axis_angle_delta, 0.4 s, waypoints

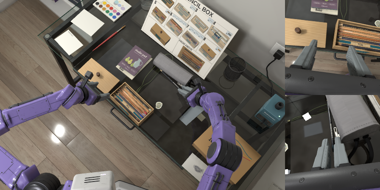R 685 -100 771, 39 66 -64, 86 -51 0, 13. L 523 238 879, 57 -30 -76, -46 -89 0, 63. Base. Camera 98 -81 2058, 36 11 -93, 31 -95 1

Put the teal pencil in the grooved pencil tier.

right position: 0.0 0.0 -0.3; rotation: -0.36 0.45 -0.82 0.1; gripper: 0.0
left position: 0.0 0.0 0.0
base: 0.0 0.0 0.0
